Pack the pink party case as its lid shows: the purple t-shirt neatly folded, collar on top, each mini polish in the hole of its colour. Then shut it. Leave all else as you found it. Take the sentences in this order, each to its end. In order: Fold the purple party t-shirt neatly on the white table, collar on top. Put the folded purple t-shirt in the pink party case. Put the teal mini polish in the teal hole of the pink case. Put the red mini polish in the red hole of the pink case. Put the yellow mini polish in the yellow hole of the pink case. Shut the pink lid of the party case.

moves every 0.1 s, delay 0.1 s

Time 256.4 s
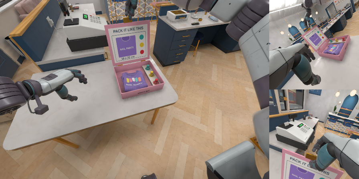C551 R489555448466594495469494595036t522531653i530588654m506587655e598532349 L430598329510595529470531410069t521487653i530397654m506397654e335543210 E480552

R496510500t500501500i500496500m500496500
R497509500t500501500m500496500
R498507500t500502500i500496500m500496500
R498506500t500504500i500496500m500495500
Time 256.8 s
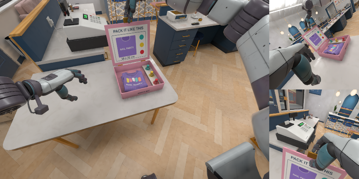C551 R488559448466594495469494595029t522534653i530584654m506583654e598533349 L430598329510595529470531410069t521487653i530397654m506397654e335543210 E480552

R499505500i500496500
R499505500t500503500i500496500m500496500
R499503500t500503500i500496500
Ri500499500m500499500
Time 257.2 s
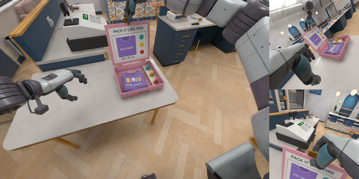C551 R487561448466594495469494595021t522537653i530579654m506578654e597534349 L430598329510595529470531410069t521487653i530397654m506397654e335543210 E480552

Rt500507498i500496499m500498499
R500500500t499499500i500501500m499500500
Rt500503499i500497499m500498499
Rt500506498i500495499m500497499
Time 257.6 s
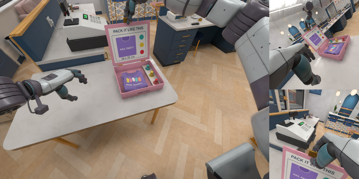C551 R487562448466594495469494595016t522540652i530577654m506577654e597534349 L430598329510595529470531410069t521487653i530397654m506397654e335543210 E480552

Rt501512497i500492498m500496499
R501500497m500497499
R502499493501500501500t501505499
R503497489502500501500t499490503i500504502m500504502e513497494
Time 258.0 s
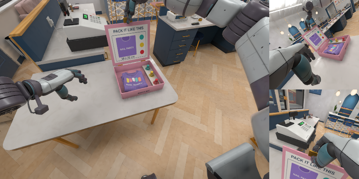C551 R488561447466594495470494595004t522548651i530573653m506573653e599534349 L430598329510595529470531410069t521487653i530397654m506397654e335543209 E480552

R504497487503500501500t499488504i500505502m500504502
R504496485503500501500t499487504
R505499484502500501500t500496500i499502500
R505497483503499501500t500501499
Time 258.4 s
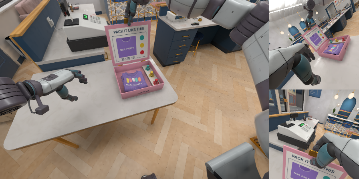C551 R489561441465593499470489595021t521536654i530579655m506577655e605535346 L430598329510595529470531410069t521487653i530397654m506397654e335543210 E480552

R506497482503499501500
R507497481504500501500t500502500i500499500
R507497480504500502500i500498500
R507498479504500502500e521500488
